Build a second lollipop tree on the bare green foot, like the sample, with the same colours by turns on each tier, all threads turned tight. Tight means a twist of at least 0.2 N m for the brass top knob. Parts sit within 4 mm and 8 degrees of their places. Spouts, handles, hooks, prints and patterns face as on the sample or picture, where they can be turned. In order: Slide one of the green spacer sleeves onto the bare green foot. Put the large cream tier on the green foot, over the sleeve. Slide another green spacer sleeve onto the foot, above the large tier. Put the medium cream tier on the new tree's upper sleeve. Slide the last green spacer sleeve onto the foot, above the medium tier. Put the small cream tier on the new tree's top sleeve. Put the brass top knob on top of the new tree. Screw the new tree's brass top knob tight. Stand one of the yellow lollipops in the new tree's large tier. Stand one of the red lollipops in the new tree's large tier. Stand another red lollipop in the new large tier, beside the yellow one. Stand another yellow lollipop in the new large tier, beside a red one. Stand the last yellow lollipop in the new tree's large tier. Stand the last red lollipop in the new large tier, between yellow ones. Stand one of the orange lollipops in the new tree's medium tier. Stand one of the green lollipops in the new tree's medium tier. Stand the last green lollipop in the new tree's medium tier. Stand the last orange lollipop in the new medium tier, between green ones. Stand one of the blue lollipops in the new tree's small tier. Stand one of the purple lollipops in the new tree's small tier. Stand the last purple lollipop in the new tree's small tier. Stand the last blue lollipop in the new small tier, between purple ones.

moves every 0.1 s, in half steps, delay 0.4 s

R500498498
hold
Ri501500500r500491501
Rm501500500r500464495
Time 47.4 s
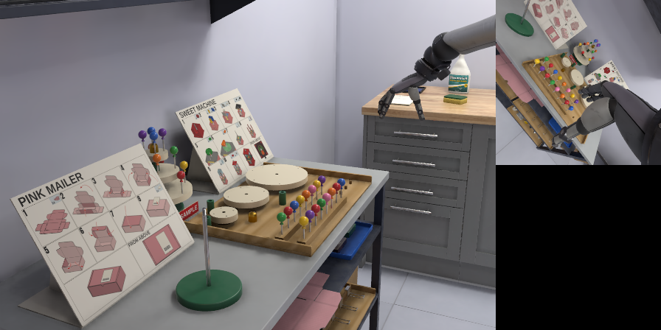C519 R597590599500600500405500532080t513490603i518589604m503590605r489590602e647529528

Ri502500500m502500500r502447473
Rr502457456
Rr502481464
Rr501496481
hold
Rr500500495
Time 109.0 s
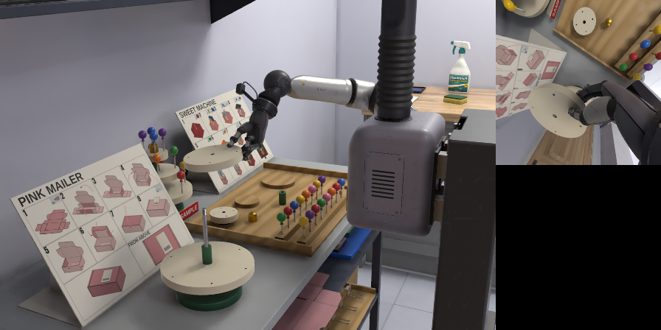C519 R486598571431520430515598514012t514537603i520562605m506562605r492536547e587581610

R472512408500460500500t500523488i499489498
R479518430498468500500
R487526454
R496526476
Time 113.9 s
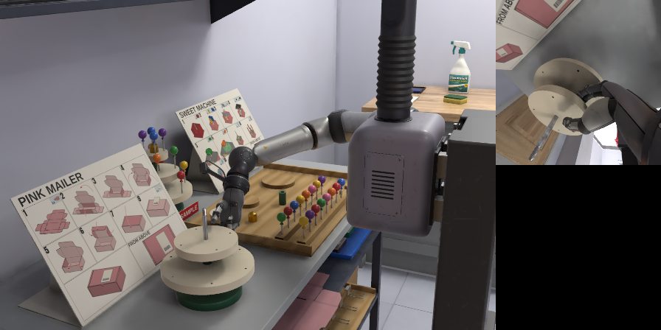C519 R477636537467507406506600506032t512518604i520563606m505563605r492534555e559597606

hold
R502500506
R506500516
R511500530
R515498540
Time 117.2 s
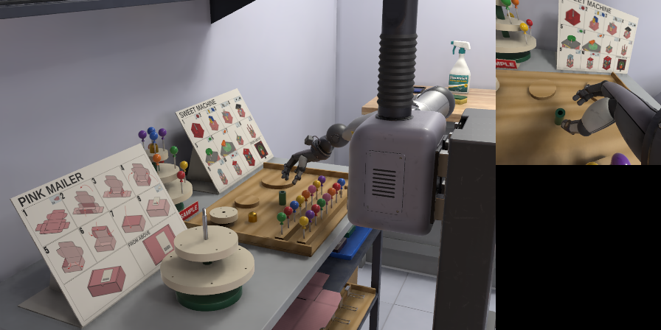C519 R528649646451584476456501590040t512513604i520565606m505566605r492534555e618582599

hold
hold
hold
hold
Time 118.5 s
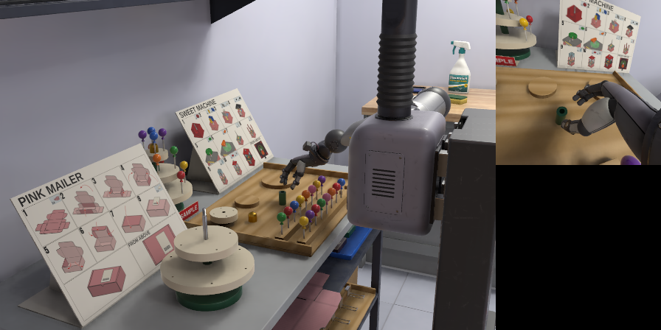C519 R526652646451584476456500590038t512514604i520564606m505565605r492534555e615583601

Rt500504500i500494500m500495500
Rt500504500i500494500m500495500
Rt500499500i500497500m500495500
Ri500499499m500494500
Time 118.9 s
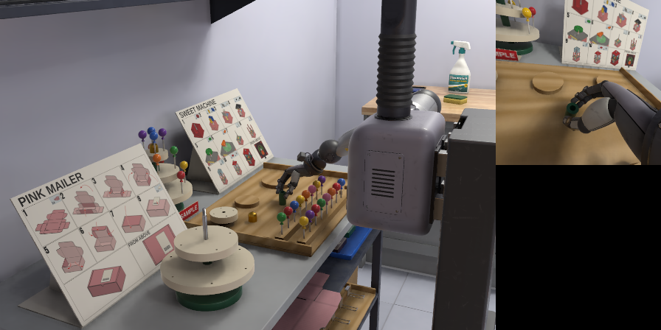C519 R522659644451584476456500590024t513520604i520556606m505558605r492534555e611585603

Rm500494500
Rt500505499i499496499m500499499
Rt500512498i499494499m500498498r500500499
Rt501514497i499493499m500497498r500500497
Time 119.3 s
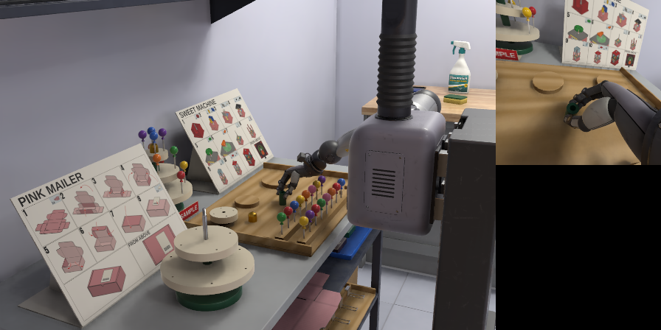C519 R522659644451584476456500590017t513522605i520552606m505553606r492534555e611585603

R500500498t501512497m500496498
Ri499492497
Rm500495498r500500498
Rt501512497i498492497r500500498
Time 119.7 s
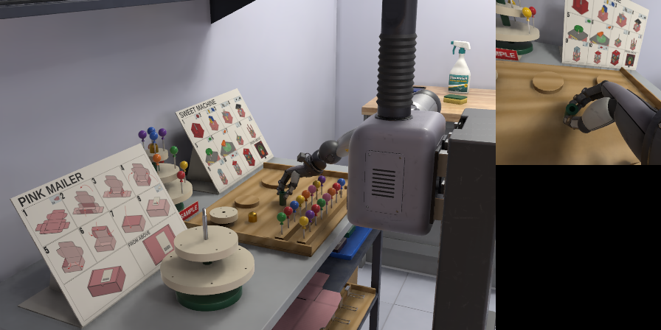C519 R522659644451584476456500590016t512521605i520550606m505550605r492534555e611585603

Rt502512497r500500498
Rr500500498
R498488498t502513497r500500498
R498464498r500501498
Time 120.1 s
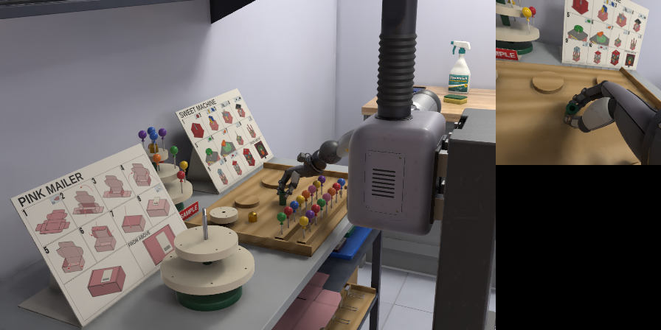C519 R522659644451584476456500590015t512522604i521550606m506550605r492534552e611585603

R494436488500494500500i498492497m499495498r500501498
R487414470502484500500t502514496i498491497
R477408446502478500500r500501499
R467410423502474500500t502515496
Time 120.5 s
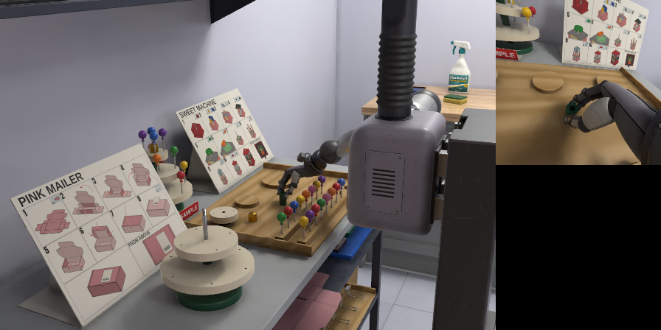C519 R522659644451584476456500590015t512522604i520550606m506550605r492534550e611585603

R460414407502472500500i499490497r500501499
R456416401502472500500
R456418399502472498500
R456422399500472498500
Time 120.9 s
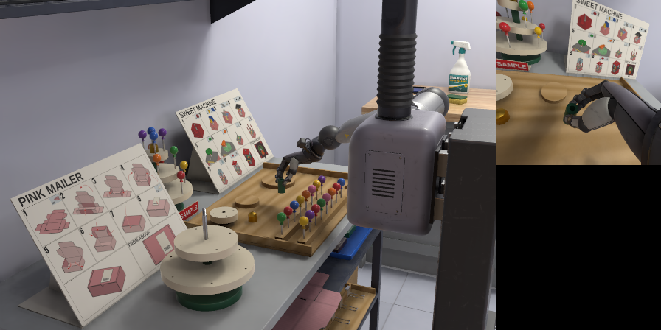C519 R520646640453584473450500586014t513523604i520550606m505550605r492535548e616583600

R454428395500474500500
R452432393502474500500
R452440389502474500500
R452446385502472500500
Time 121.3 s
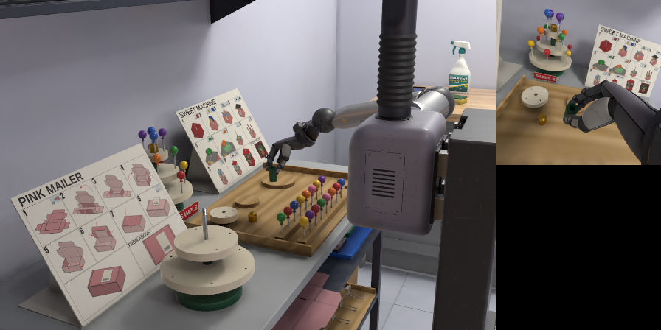C519 R513631623459585467436499577014t512523604i521550606m505550605r492536547e618583599

R450452383502470500500
R450458381502470500500
R448466379502470498500e419502533
R448472379500470498500
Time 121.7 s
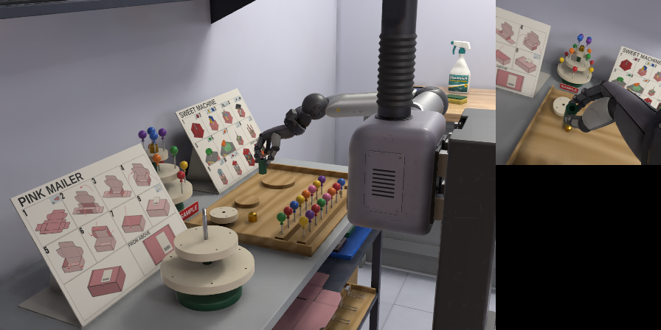C519 R505618604465585461424498565014t512523604i521550606m505550605r492536547e614583602

R448476377500472500500e394506526
R448476377500472500500t503515496i497490496e388504518
R448478375502472500500e380504510
R448476375502472500500
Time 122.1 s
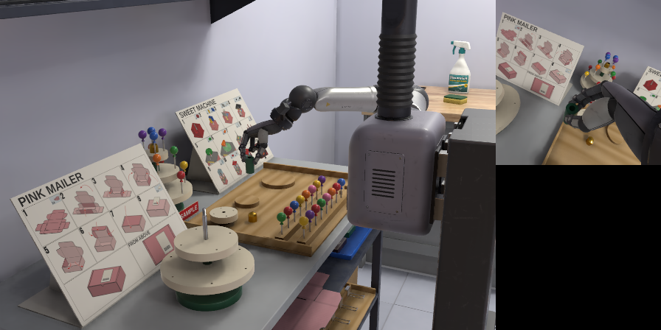C519 R497610582473586457413498550014t512523604i521549606m505550605r492536547e602583607

R448476375502472500500
R448476375502474500500
R450478381502474500500
R454480387502474500500e389488462
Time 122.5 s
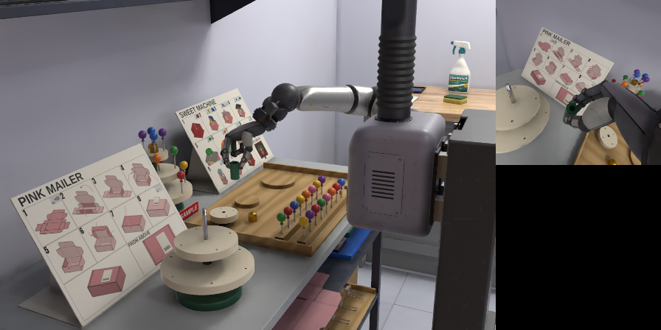C519 R487606560482587453406498533014t512523604i520550606m505550605r492536547e581583611

R462490409500478500500e413496464
R477508438e446506475
R487516468
R498514486500498502500
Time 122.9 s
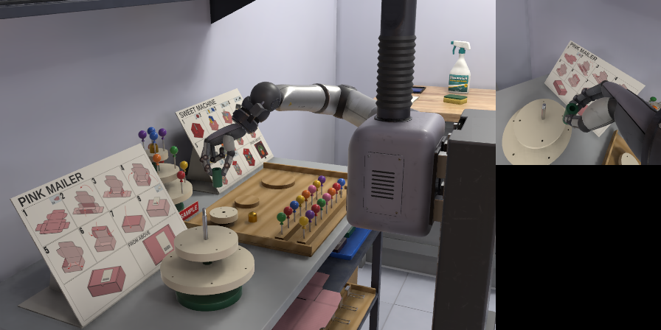C519 R478602538490587452401498517014t513523604i520550606m505550605r492536547e558581607

R500506494
hold
hold
R498510500494500500500
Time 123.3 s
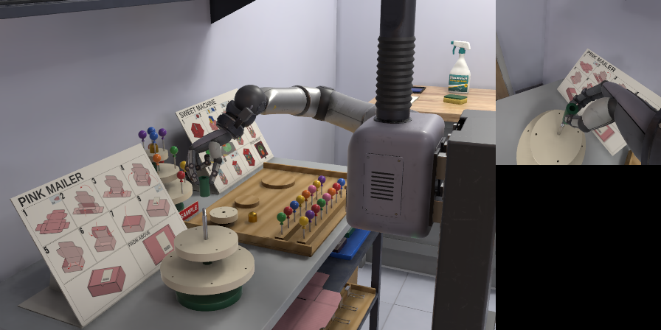C519 R473603525495587452400499507014t513523604i520550606m505550605r492536547e546581602

R496522502488500500500
R496528502
R498524500494500500500
R500514498
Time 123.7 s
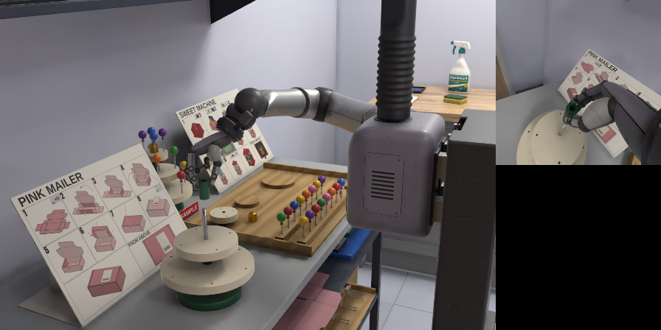C519 R473603525495587451400498507014t513523604i520550606m505550605r492536547e546581602

hold
hold
R500500498
hold
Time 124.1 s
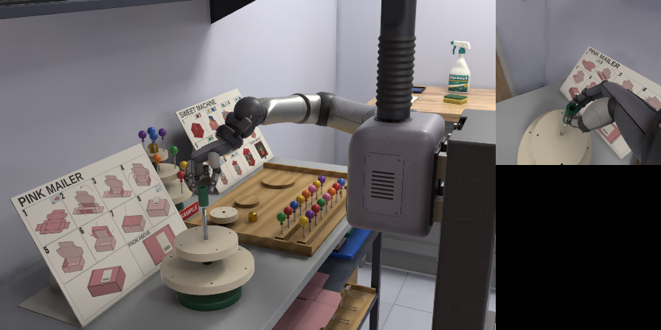C519 R472608525495584447400498507014t513523604i520550606m505550605r492536547e547584603

hold
R500502498t502515496i498489495m500496498
R500504498
R500508498
R500512498
hold
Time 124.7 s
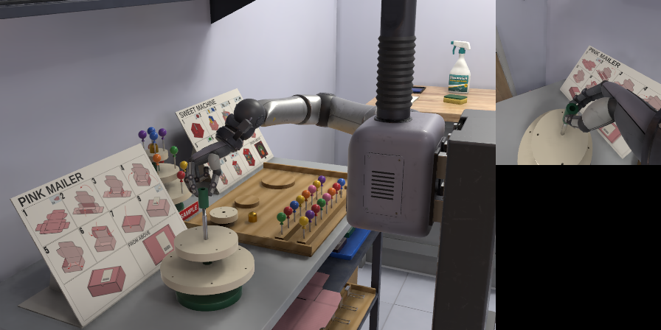C519 R472609525495584446400498507014t513523604i520550606m505550605r492536547e548585603

hold
R500500496
hold
hold
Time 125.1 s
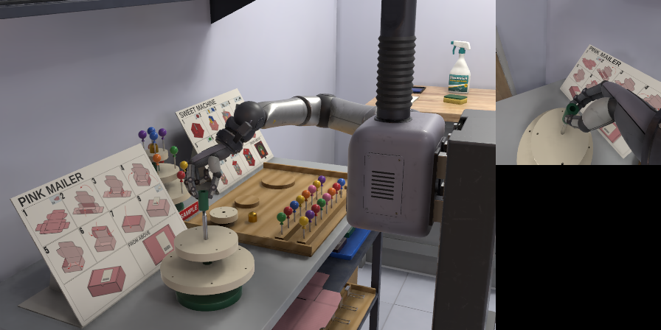C519 R472610525495584446400498507014t512523604i519549605m505550605r492536547e548585603

hold
R500520498
R500542498
R500560498e504532500
R502566498e506536500
R500560498e504534498
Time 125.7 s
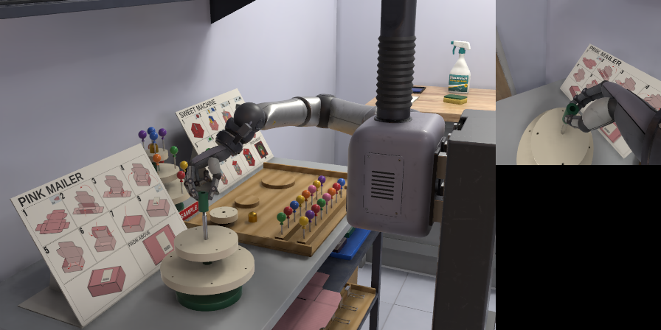C519 R472611525495584446400498507014t512523604i519549605m505550605r492536547e548586603

R500548498
R500536498
R500524498
R500514498
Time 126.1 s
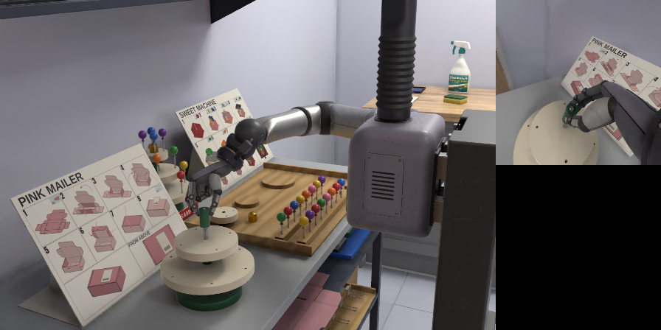C519 R472621525495584446400498507014t513523605i519550605m505549605r492536547e548590603

hold
hold
R500502500t501511497i499492497m500498499
R500500502t500504499i500497499m500499500
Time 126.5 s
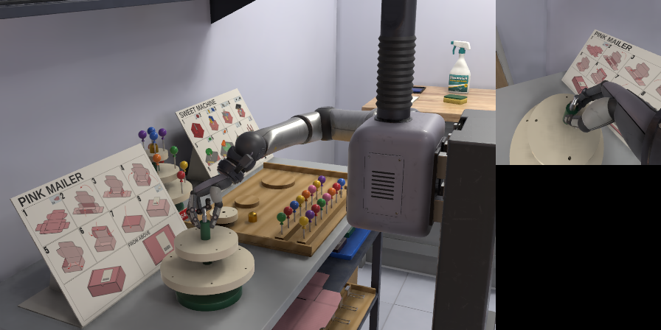C519 R472628525495584446400498507014t513523605i519550605m505549605r492536547e549594603

Rt500499500i500501500m500501500
R500496504t500498500i499502500m500502500
R502482518t500497500i499503500m500504500
R505468536502500500500t500496500i500504500m500505500
R505462560508500500500t500489500i500513500m500514500r500499504
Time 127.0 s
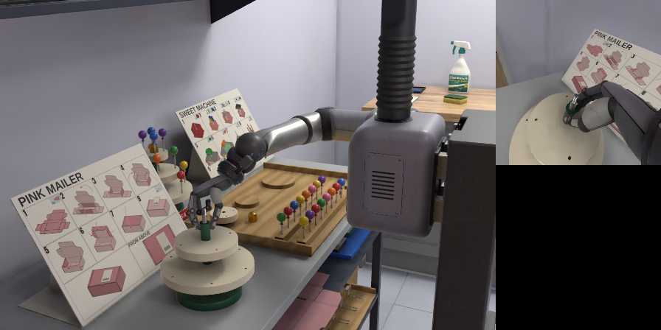C519 R472628525495584446400498507015t513522605i520550605m505550605r492536547e549594603

R507470582516500500500t499483500i500520500m500519500
R506494600520500498500t499477500i500526500m500522501r500499504e554484521
R506518612522500498500t500481499i500525499m500526500r500499505e554494517
R506534616524500498500t500486498e554498515
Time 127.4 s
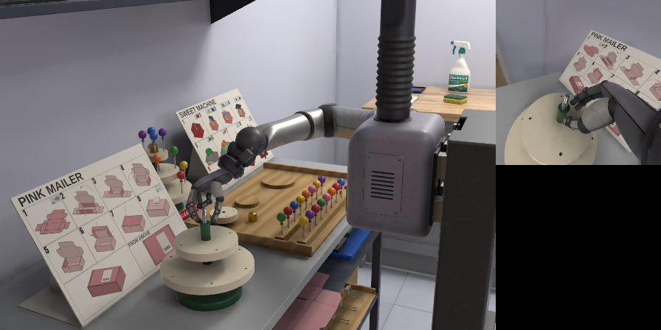C519 R472625529495585447400498507022t513519605i519554605m505553605r492536547e551592604

R506540618524500498500r500499503e548500511
R508540618524500498500e546500509
R508540618524500496500r500500501e542506507
R508540618524502498500e536502505
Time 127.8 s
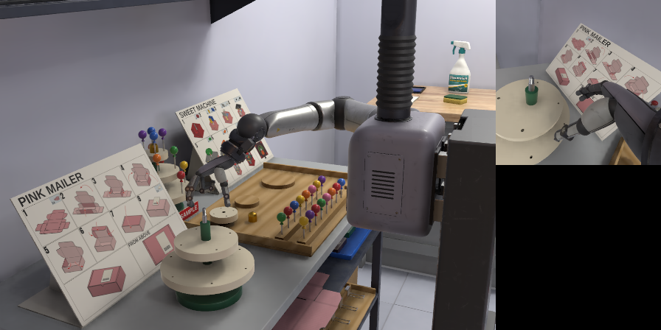C519 R474625549496591458400498507078t513494604i520585605m505583606r492534553e560589608

R506540618524502498500e530504503
R506540618524500498500
R506540616524500498500
R506540616524500498500
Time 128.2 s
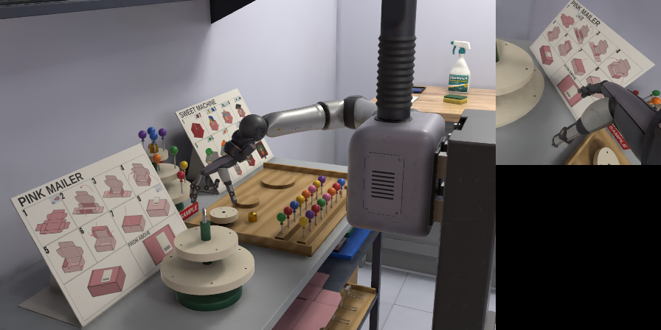C519 R475632571497596471400499506080t512489603i520589604m505590605r492534555e569589610

R506540614524500498500
R506542602522500498500
R505544582520500498500
R503546552
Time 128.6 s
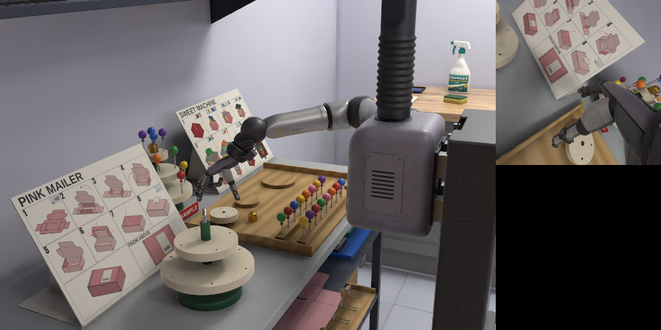C519 R476640593499599486400500507080t512489603i520589604m505590605r492534555e573589610

R502544526
R500530508
R500514500
hold
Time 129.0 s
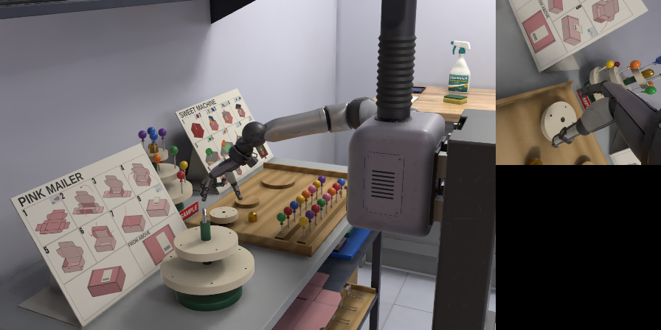C519 R477648612500600498400500507080t512489603i520589604m505590605r492534555e574590610

hold
hold
hold
hold
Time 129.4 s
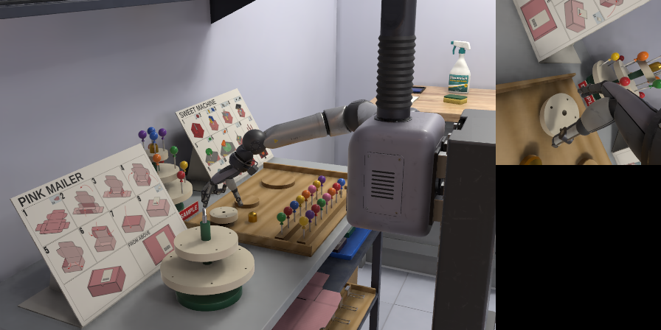C519 R477653614500600499400500507080t512489603i520589604m505590605r492534555e573592610

hold
R502496496
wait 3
R500512498
R500526498
R500534498
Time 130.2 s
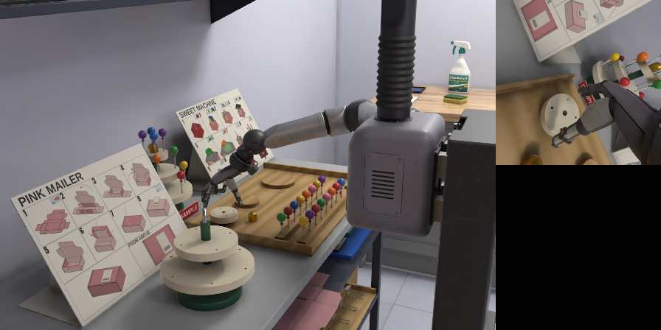C519 R478653614500600500400500507080t512489603i520589604m505590605r492534555e573592610

R500532498
R500528498
R500524498
R500516498
hold
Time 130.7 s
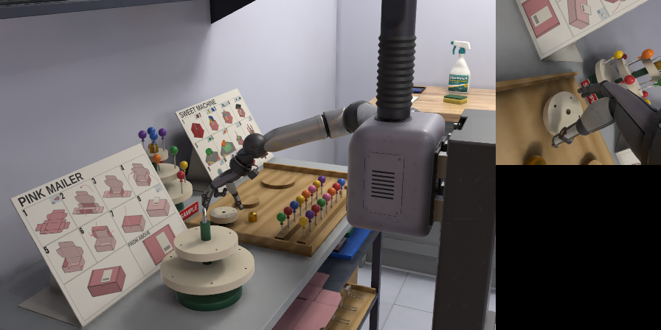C519 R478657614500600500400500507080t512489603i520589604m505590605r492534555e572593610

hold
hold
Rt500504501i500494501m500496500
Rt500505501i500492501m500495500
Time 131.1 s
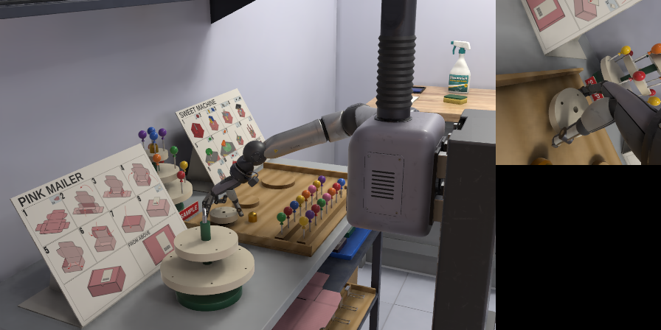C519 R477661614500600499400500507080t512489603i520589604m505590605r492534555e571594609

Rt500501501i500493501m500495500
Rt500498500i501500500m500495500
Rm500495500
Ri500501500m500495500
Rt500502501i500498501m501500500
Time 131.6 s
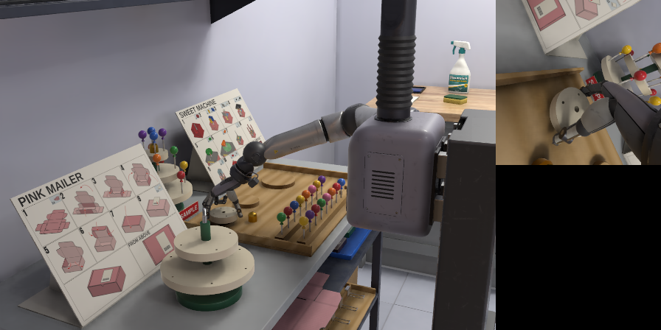C519 R477662614500600499400500507080t512491604i520583605m505586605r492534555e571595609

Rt500511503i499494501m500497500r500500499
Rt500520504i499489501m500492500r500500497
Rt500526504i499487502m500488500
R500494498t500524503
R500476498t500525503i499485501m500485499r500500498e508502500
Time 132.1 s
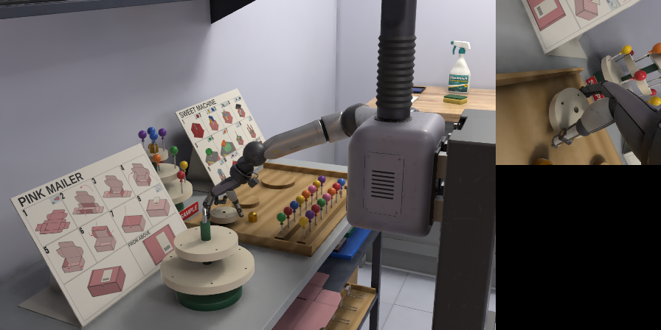C519 R477662614500600499400500507080t513489603i520584605m505581605r492534555e571595609

R500452494t501524503r500500498e514494502
R500430476500498500500t501523503r500500498e514482504
R499418454502496500500
R497422424500494500500r500500498
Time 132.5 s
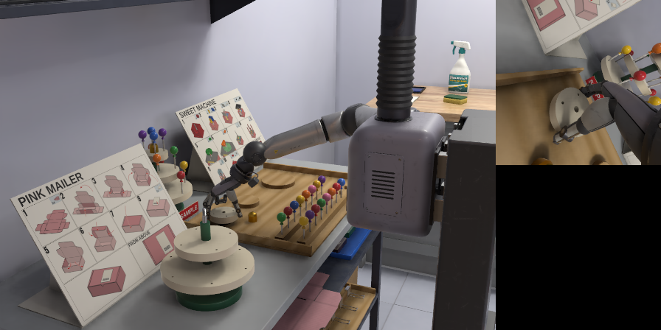C519 R478661614500600500400500507076t512493604i520582606m505582605r492534552e571594609

R494432402500494500500
R494438386500494500500
R494440382500494500500r500501498
R494440382500492500500
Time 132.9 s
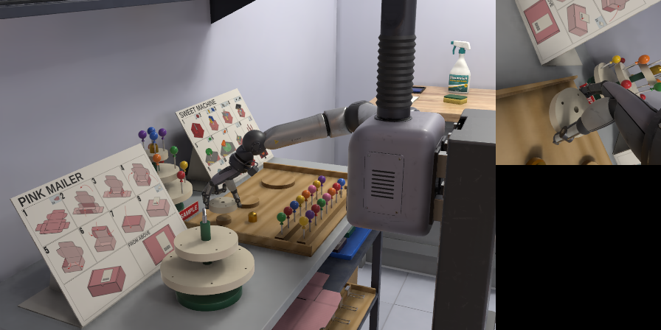C519 R477651611500600500400500505076t512492604i520581605m505581605r492534550e573592610

R494442382500492500500e462490495
R494442382500492500500e454488493
R494440382500494500500r500501499e446486489
R494440384500494500500e442482487
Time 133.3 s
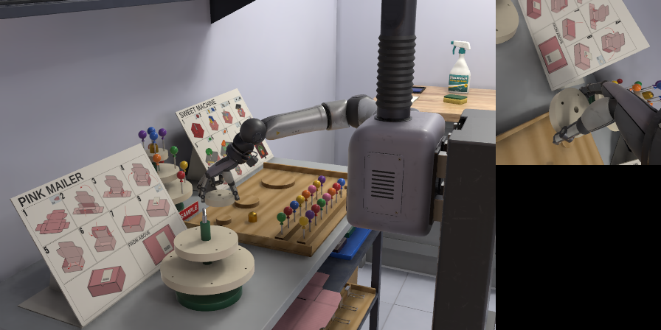C519 R476639592500600500400500502076t512492604i520581605m505581605r492534548e572588610

R494440384500494500500
R494442382500492500500
R494440382500492500500
R494440382498492500500e421472461
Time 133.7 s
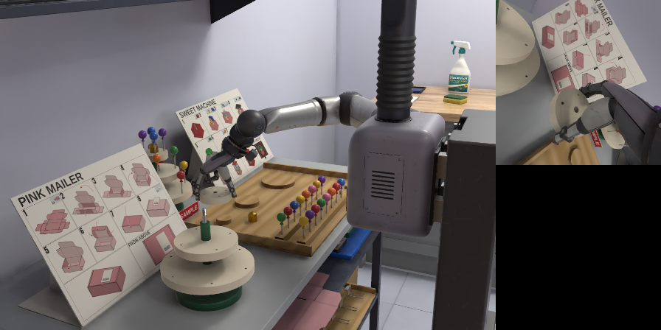C519 R475629571500600500400500497076t512492604i520581605m505581605r492535547e564586609

R494442384498494500500
R496444388500494500500
R496452398500494500500
R497476422
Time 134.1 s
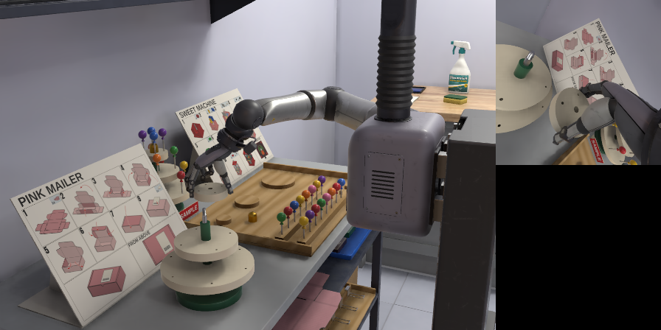C519 R474618550500600500400500493076t512492604i520581605m505581605r492536546e551581605

R497500452
R500510478500498500500
hold
hold
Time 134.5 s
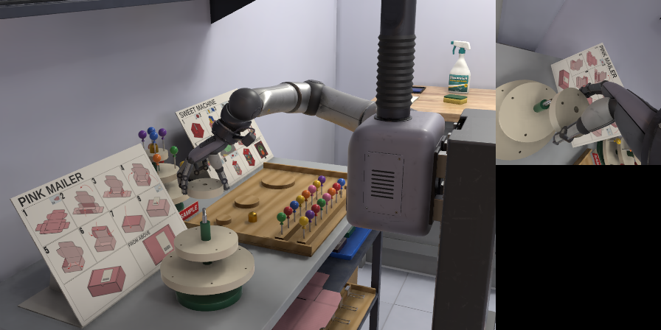C519 R473608530500600500401500489076t512492604i520581605m505581605r492536546e537574596

hold
hold
R500498498
R500506498502502500500
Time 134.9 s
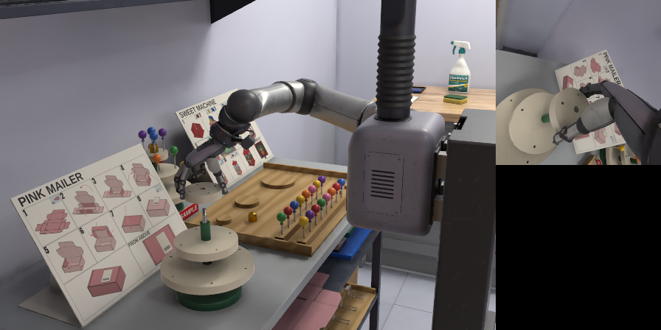C519 R472609524500600500401500488076t512492604i520581605m505581605r492536546e533574593

R498518498
R498526498502502498500
R500528498502502498500
R500520498
hold
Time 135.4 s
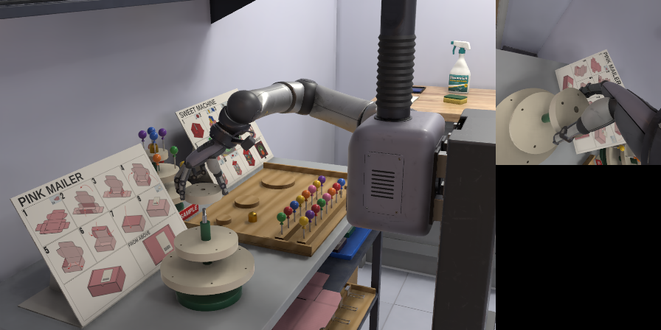C519 R473609524500600500401500488076t512492604i520581605m505581605r492536546e533574593

hold
hold
R502502498
R502506498e500512502
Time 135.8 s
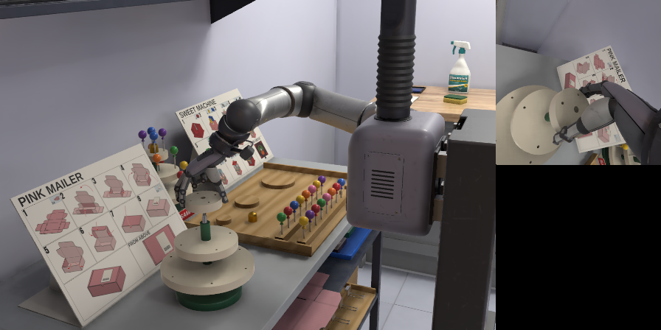C519 R472614524501600501401502489076t512492604i520581605m505581605r492536546e533575592

R502510498
R500512498t501523503
hold
hold
hold
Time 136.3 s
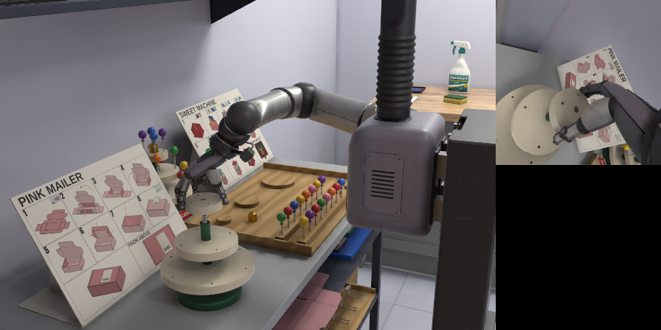C519 R472615524501600501401501489076t512492604i520581605m505581605r492536546e533576592

hold
R502514498
R502526498
R502532498
R500528498
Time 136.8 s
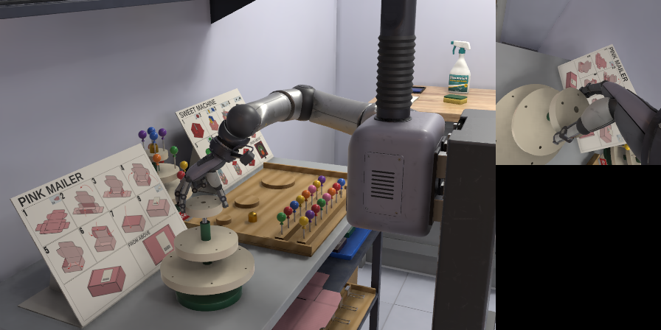C519 R472616524501600501401501489076t512493604i520581605m505581605r492536546e532577592

R500522498
R500518498
hold
R502504498
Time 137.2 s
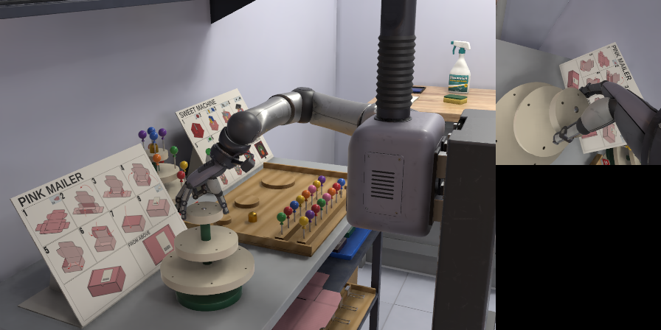C519 R472621524501600501401501489076t512493604i520581605m505581605r492536546e532579593

hold
hold
hold
R500500498t500511502i499493501m500493500
